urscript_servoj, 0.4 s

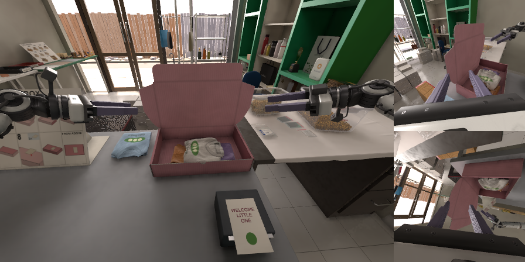R joints 72 67 -61 71 -40 60 -73, 623 -338 1016, 56 76 -33, -83 55 -12, 60. L joints 70 56 -59 86 -59 45 -39, 639 182 1015, 53 -78 -33, -81 -58 10, 60. Torso joints 264. Base. Head -6 36. Camera 157 -9 1248, 80 -8 -59, -10 -99 0
servoj([1.2598, 1.1721, -1.0613, 1.2347, -0.6971, 1.0414, -1.2806]) # right
rq_move(136) # right
servoj([1.2291, 0.9803, -1.0257, 1.4933, -1.0268, 0.7871, -0.6811]) # left
rq_move(136) # left
set_torso([0.264])
set_base([0.000, 0.000, 0.0000])
set_head([-0.1043, 0.6291])

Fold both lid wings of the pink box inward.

servoj([1.2193, 1.1479, -1.0748, 1.1836, -0.5497, 0.9809, -1.3041]) # right
servoj([1.1299, 0.9182, -0.9007, 1.3381, -0.8866, 0.8369, -1.0059]) # left
set_base([0.000, 0.000, 0.0002])
